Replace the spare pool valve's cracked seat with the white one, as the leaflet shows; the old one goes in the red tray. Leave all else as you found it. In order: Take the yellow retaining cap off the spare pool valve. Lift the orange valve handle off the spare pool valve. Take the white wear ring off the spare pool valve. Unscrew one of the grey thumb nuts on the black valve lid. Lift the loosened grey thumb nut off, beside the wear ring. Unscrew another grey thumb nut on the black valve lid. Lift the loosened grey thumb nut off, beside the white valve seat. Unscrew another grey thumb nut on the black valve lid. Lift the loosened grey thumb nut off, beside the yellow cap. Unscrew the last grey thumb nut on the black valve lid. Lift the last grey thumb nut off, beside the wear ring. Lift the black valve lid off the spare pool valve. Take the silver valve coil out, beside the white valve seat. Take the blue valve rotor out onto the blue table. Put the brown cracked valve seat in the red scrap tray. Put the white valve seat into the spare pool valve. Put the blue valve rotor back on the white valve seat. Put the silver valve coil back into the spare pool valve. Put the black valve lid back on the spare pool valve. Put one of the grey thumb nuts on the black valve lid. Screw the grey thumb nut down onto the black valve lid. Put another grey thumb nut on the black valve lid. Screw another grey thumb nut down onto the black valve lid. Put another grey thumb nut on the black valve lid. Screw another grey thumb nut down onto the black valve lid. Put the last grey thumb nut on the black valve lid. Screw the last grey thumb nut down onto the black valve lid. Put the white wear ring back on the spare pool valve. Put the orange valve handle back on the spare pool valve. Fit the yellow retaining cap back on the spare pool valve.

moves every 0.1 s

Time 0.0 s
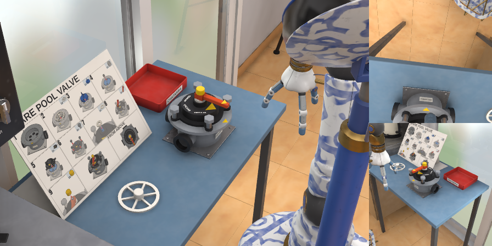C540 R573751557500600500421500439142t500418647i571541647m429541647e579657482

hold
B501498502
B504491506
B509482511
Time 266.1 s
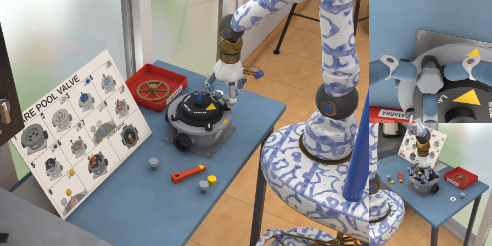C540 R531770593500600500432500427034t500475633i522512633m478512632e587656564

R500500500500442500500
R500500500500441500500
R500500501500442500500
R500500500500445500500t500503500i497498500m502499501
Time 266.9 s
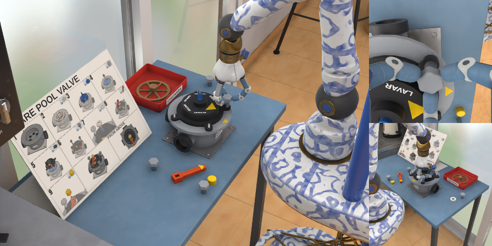C540 R531770593500600500543500410026t500479633i518510634m482511633e587656565

R500500500500525500500t500500499i497498498m503498498
R500500500500547500500t500504497i493496495m506497496
R500500500501557500500t500506497i490495494m508495494
R500500500500558500500t500506497i490495494m509494494
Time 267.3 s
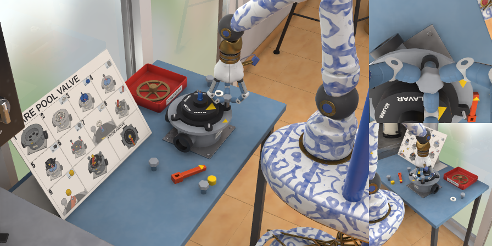C540 R531770593500600500485500401023t500479632i517509633m484511633e587656564

R500500500500559500500t500506496i489495493m509493493
R500500501500559500500t500507496m510493493
R500499500500558500500
R501499500500558500500
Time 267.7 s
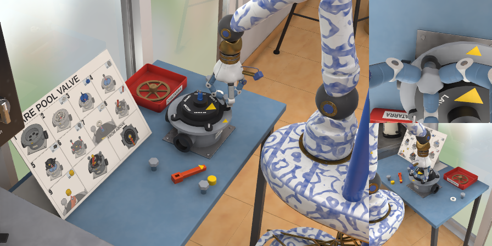C540 R531770593500600500415500448023t500480632i516509632m484510632e587656564

R501499500500560500500
R501499500500560500500
R501499500500559500500
R501499500500558500500
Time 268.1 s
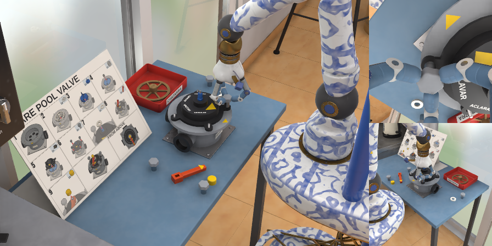C540 R531770593500600500406500534023t500480632i516509632m484510632e586656564

R501499500500559500500
R501499500500559500500
R501500499500559500500
R501500499500560500500
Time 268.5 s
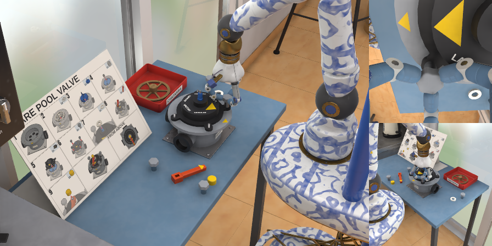C540 R531771593500600500467500594023t500480632i517509632m484510632e586656563

R501499499500560500500
R501499499500558500500
R500500499501558500500
R500500499501559500500
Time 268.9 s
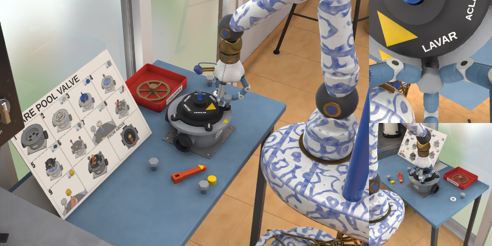C540 R531771593500600500554500584023t500480632i516509632m484510632e586656563

R500499499500558500500
R500499499500558500500
R500500499500559500500
R500499499500555500500
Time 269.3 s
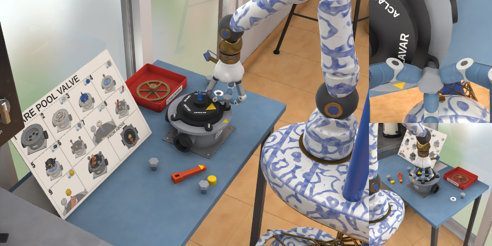C540 R531771593500600500599500513023t500480632i517509632m484510632e586656562

R500499499500535500500
hold
R500499499500502500500
hold
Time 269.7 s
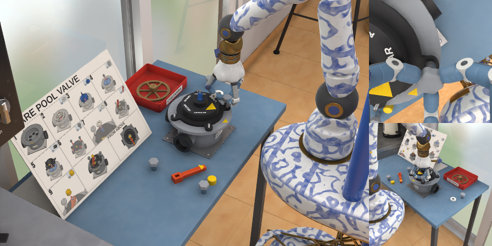C540 R531771593500600500598500481023t500480632i517509632m484510632e586656562

hold
Rt500505497i491497495m507495495
R499499500500498500500t500502499i497499498m503498498
Rt500499500i501500500m499500500
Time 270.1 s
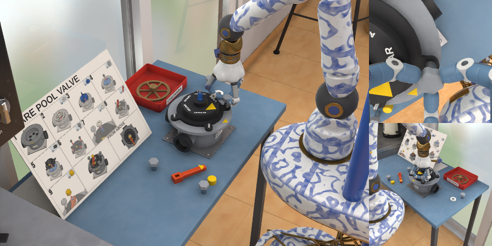C540 R531771593500600500598500482024t500480632i517510632m483511632e585656562

R500499499500494500500i501500500m499500500
R500499499500474500500t500498500i501500500m499501500
R500500500500453500500t500497500i501501500m498501500
R500500500500443500500t500496500i503501500m497502500
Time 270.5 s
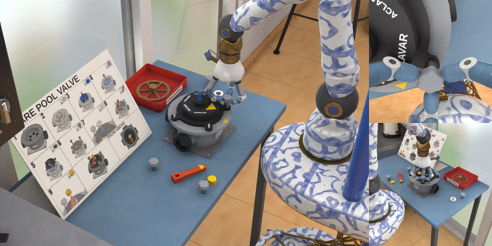C540 R531770593500600500595500530029t500477632i519511633m481512633e586656562

R500500500500442500500i503501499
R500500500500442500500t500499500
R500500500500441500500m499500500
R500500500500441500500m499500500
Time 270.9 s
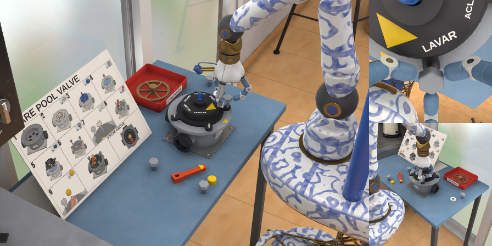C540 R531771593500600500537500593034t500475632i522512632m479513633e586656563

R500499500500442500500m499500500
R500499501500441500500t500500501m499500500
R500500500499441500500
R500500500499442500500
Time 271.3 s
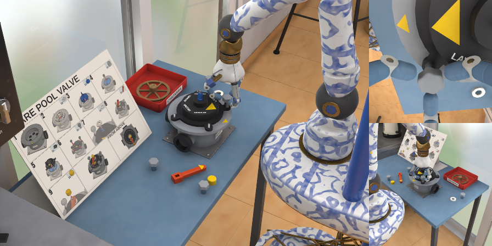C540 R531770593500600500451500587034t500475633i522512632m478513633e586656563

R500500500500441500500
R500500500500442500500
R500500500500441500500
R500500500500442500500
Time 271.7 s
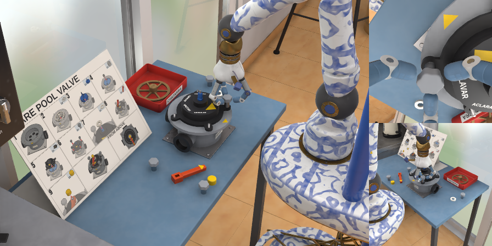C540 R531771593500600500402500518034t500475633i522512632m478513633e587656563

R500500500500442500500
R500500500500442500500
R500499501500442500500
R500499500500441499500
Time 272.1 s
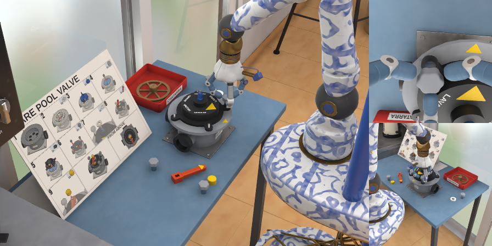C540 R531770593500600500424500435034t500475633i522512632m478513633e587656564

R500500500500442499500
R500500500500442500500
R501500500500441500500
R501500500500442500500
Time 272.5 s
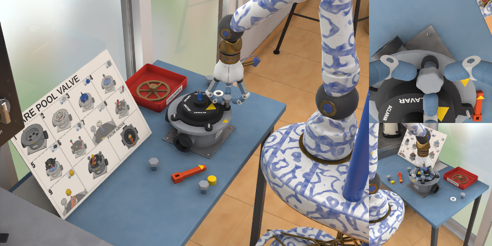C540 R531770593500600500502500400034t500475633i522512632m478513633e587656564

R500500500500445500500t500503500i498499501m503498500
R500500500500465500500t500505500i496498501m504497500
R500500500500487500500t500505500i496498500m504497500
Rt500504500i495498500m505497500
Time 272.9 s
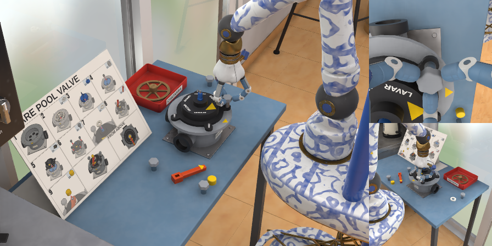C540 R531771593500600500543500410026t500479633i519510633m482510633e587656565

R500499500500504500500t500498500i495498500m501500500
R500500500500525500500t500500499i498499499m502499499
R500500500500547500500t500504497i495497496m506496496
R500500500500557500500t500507496i491495493m510494493
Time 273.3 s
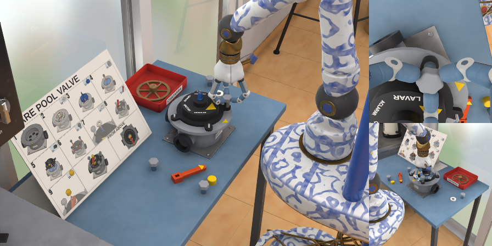C540 R531771593500600500497500400024t500479632i517509633m483511633e587656564

R500500500500559500500t500508496i489495493m511493492
R500500500500559500500t500507496
R500499500500559500500m510493493
R500499500500559500500
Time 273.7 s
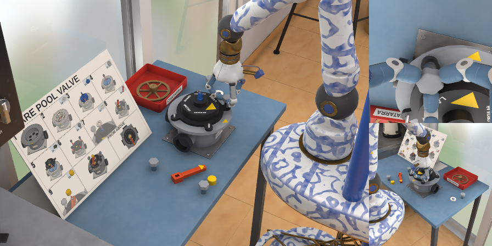C540 R531771593500600500420500440023t500480632i517509632m483510632e586656564

R500499500500559500500
R500499500500559500500
R500499500500558500500
R501499500500558500500
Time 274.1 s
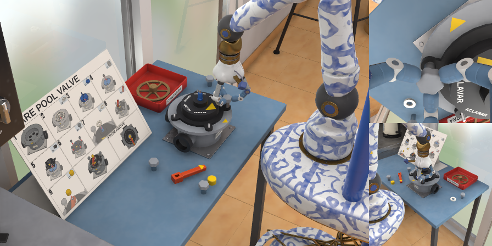C540 R531771593500600500403500524023t500480632i516509632m483510632e586656564

R501499500500559500500
R501499500500559500500
R501499500501560500500
R501499500501559500500
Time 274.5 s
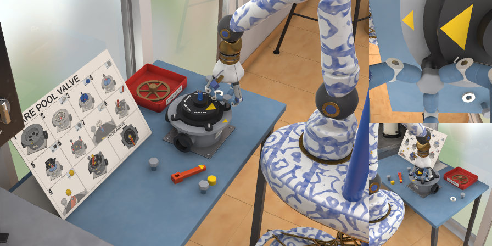C540 R531771593500600500458500591023t500480632i517509632m483510632e586656563

R501499499500558500500
R501499499500559500500
R501499499500559500500
R501499499500559500500
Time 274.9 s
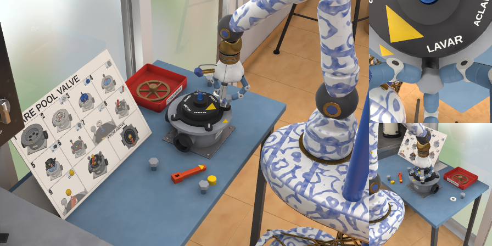C540 R531771593500600500544500590023t500480632i517509632m484511632e586656563

R500499499500559500500
R500499499501558500500
R500499499501558500500
R500499499500559500500
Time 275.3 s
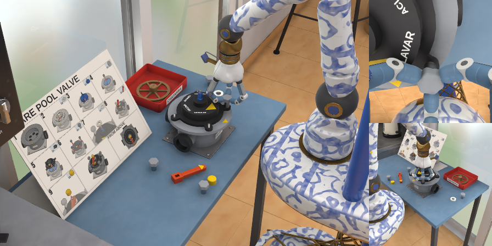C540 R531771593500600500597500523023t500480632i517509632m484511632e585656562

R500499499500555500500
R500499499500535500500
hold
R500499499500502500500
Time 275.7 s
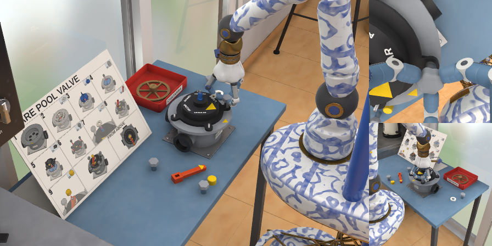C540 R531771593500600500598500481023t500480632i517509632m484510632e585656562

hold
hold
Rt500505498i492497496m508495495
R500499499500498500500t500502499i497499498m503498498
Rt500499500i501500500m499500500
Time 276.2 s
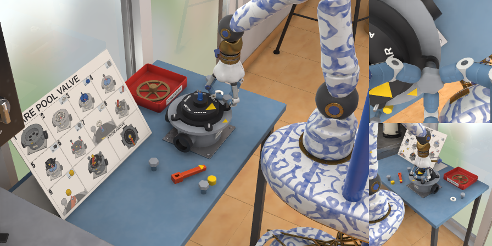C540 R531771593500600500598500482024t500479632i517509633m483511633e585656562

R500499499500494500500t500499500i501500500m499501500
R500499499500474500500t500498500i501501500m498501500
R500500500500453500500t500498500i501501500m498501500
R500500500500443500500t500496499i503501499m497502499
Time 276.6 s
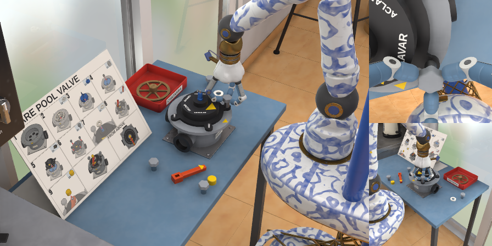C540 R531771593500600500596500530029t500477632i520511633m481512633e586656562

R499500500500442500500m498501500
R500500500500441500500t500499500
R500500501500441500500i501501500m499501500
R500499500500442500500m499500500
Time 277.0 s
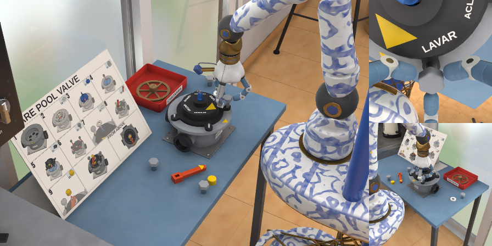C540 R531771593500600500538500593033t500475632i522512632m479513632e586656563

R500499500500441500500m499500500
R500500500499441500500m499500500
R500500500499441500500
R500500500500442500500
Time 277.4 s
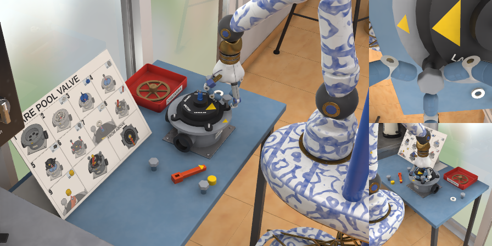C540 R531771593500600500451500587034t500475632i522512632m478513632e586656563

R500500500500442500500
R500500500500442500500
R500500501500441500500
R500500500500442500500
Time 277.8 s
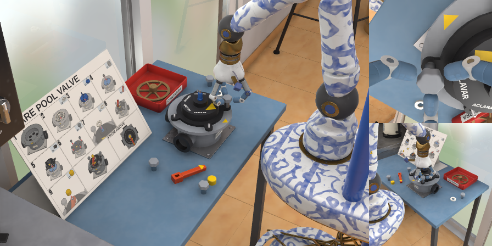C540 R531771593500600500402500518034t500475632i522512632m478513632e586656563

R500500500500442500500
R500499500500442499500
R500499500500442499500
R500500500500441500500
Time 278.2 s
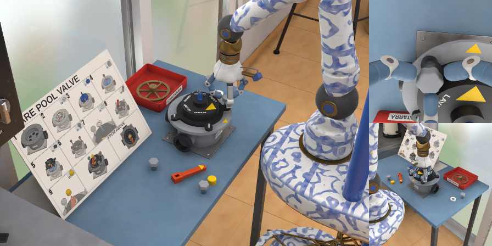C540 R531771593500600500424500435034t500475632i522512632m478513632e586656564

R501500500500442500500
R500500500500442500500
R500500500500445500500t500503500i498499500m502498500
R500500500500466500500t500505500i496498500m504497500
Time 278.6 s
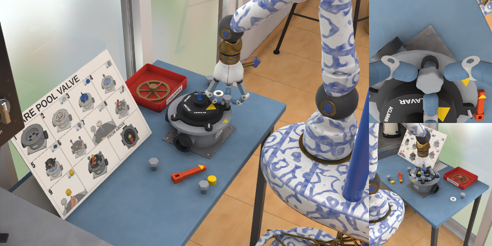C540 R531771593500600500494500400031t500477632i521512632m479512632e587656564

R500500500500487500500
Rt500500501i496498500m504498500
R500500500500504500500t500498500i496498500m504498500
R500500500500525500500t500500499i499500499m502499499
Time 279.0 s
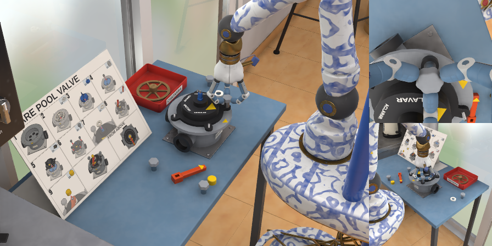C540 R531771593500600500492500400026t500477632i518510633m483510633e587656564

R500500500500547500500t500504498i495497497m505497496
R500500500500556500500t500507496i491495494m509494493
R500500500500559500500t500507496i490495493m510493493
R500499501500559500500i491496494
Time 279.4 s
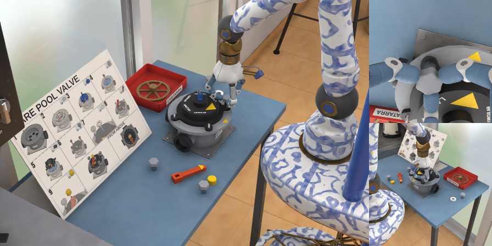C540 R531771593500600500420500440023t500479631i516509631m484510632e586656564

R501499500500559500500t500506497
R501499500500559500500
R501499500500559500500
R501499500500559500500
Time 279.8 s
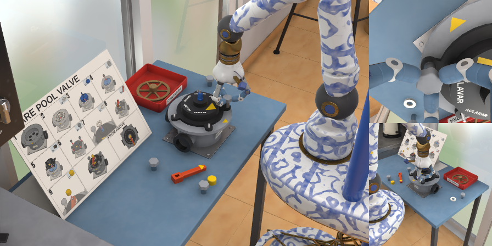C540 R531771593500600500403500524023t500480631i516509631m484511632e586656564

R501499500500559500500
R501499500500559500500
R501499499500559500500
R501499499500559500500
